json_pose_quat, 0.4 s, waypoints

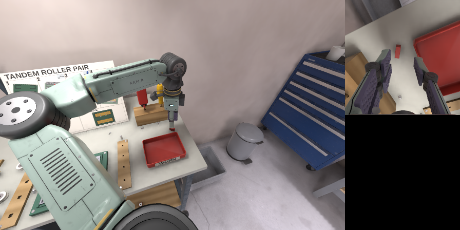R 623 -150 77, 0 1 -100, -92 40 0, 37. Base. Head -18 43. Camera 235 -26 486, 70 -23 -68, -31 -95 0
{"arm": {"position": [0.623, -0.150, 0.077], "rotation": [0.002, -0.550, 0.835, 0.003], "gripper": 0.037}, "base": [0.000, 0.000, 0.000], "head": [-0.313, 0.742]}

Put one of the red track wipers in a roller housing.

{"arm": {"position": [0.630, -0.153, 0.070], "rotation": [0.002, -0.830, 0.558, -0.001]}}
